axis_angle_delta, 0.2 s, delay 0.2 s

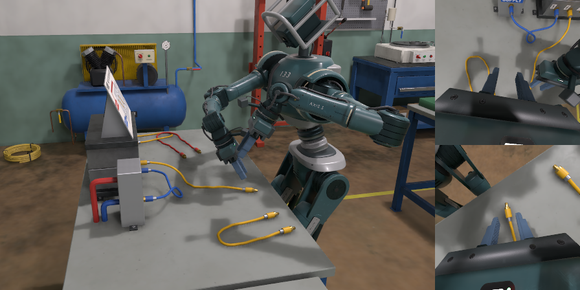R 311 196 924, -47 17 -87, 34 94 0, 35. L 361 337 1067, 49 -13 -86, -25 -97 1, 36. Base. Camera 688 1404 1517, -21 -91 -36, -97 23 1

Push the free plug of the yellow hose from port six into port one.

right position: -1.1 0.3 -2.4; rotation: 0.72 0.57 -0.38 0.3
left position: 0.0 0.0 0.0
base: 0.0 0.0 0.0
